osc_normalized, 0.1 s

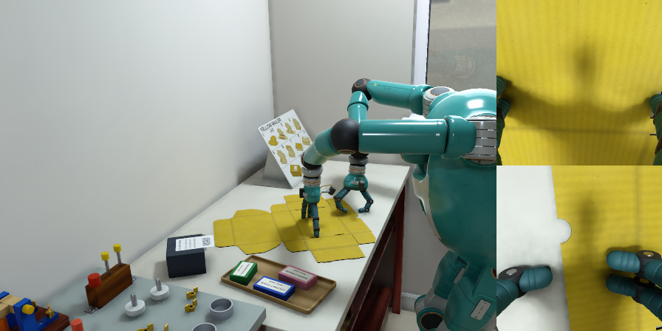R 338 -151 4, 11 25 -96, 95 25 18, 44, tips 0 -31 128, 12 30 131, -12 30 131. L 481 -32 16, 4 1 -100, -28 96 0, 126, tips 0 77 145, 12 -76 146, -12 -75 146. Base. Camera 391 1384 693, 20 -93 -30, -98 -18 -7

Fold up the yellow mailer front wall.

[0.013, -0.001, 0.005, 0.000, 0.000, 0.000, 0.28, 0.000, -0.004, 0.009, 0.000, 0.000, 0.000, 0.000, 0.000, 0.000, 0.000, 0.000, 0.000, 0.000, 0.000, 0.000, -0.89, 0.000, 0.000, 0.000, 0.000, 0.000, 0.000, 0.000, 0.000, 0.000, 0.000, 0.000, 0.000]
